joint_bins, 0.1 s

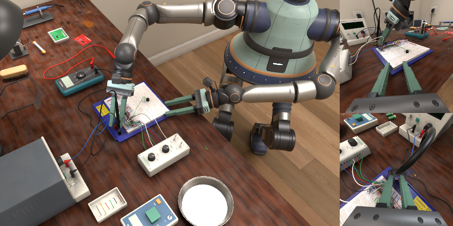R joints 60 84 -54 88 -97 55 7, 528 -535 35, 66 -3 -75, -4 -100 0, 18. L joints 76 -20 -95 61 -129 11 28, 418 -379 20, 22 -94 -28, -97 -23 0, 36. Torso joints 111. Camera 1093 -276 817, -63 -9 -77, -17 98 2

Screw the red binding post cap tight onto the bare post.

128 128 129 125 135 128 118 56 128 128 128 128 128 128 128 115 128
